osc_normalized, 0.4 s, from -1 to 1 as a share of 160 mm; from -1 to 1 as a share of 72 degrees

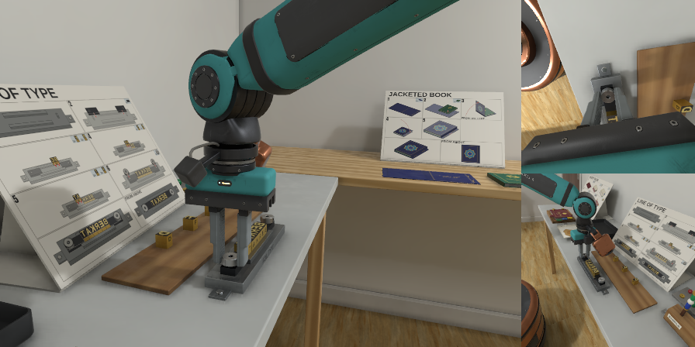R 550 -148 41, 1 0 -100, 99 14 1, 23. Camera 330 274 262, 38 -90 -22, -92 -39 1

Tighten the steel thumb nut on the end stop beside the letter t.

[0.000, 0.000, 0.000, 0.003, -0.004, -0.646, 1.00]
